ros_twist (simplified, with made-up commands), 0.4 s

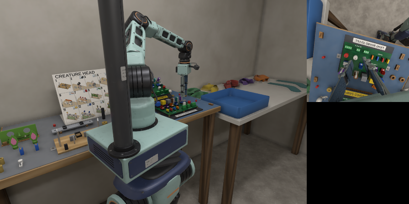R 230 -537 113, 0 -1 -100, -34 94 -1, 36. Base. Camera -460 376 448, 69 -65 -33, -69 -72 -3

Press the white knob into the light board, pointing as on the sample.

twist: {linear: {x: -0.031, y: 0.071, z: 0.111}, angular: {x: 0.00, y: 0.00, z: 0.00}}
gripper: {position: 0.036}
cmd_vel: {linear: {x: 0.000, y: 0.000}, angular: {z: 0.000}}
